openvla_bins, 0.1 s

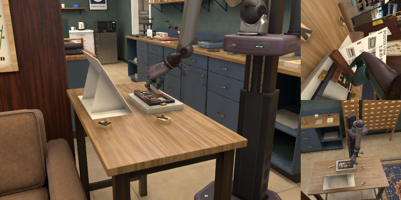R 13 -57 1369, -17 67 72, -94 11 -31, 11, tips 15 28 124, 15 63 125, 7 45 63, -10 43 56, -22 41 51. Base. Camera 450, -1 -96 -29

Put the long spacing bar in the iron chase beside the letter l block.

133 126 145 128 126 127 0 128 128 128 128 129 128 128 128 128 128 128 128 128 128 128 128 128 128
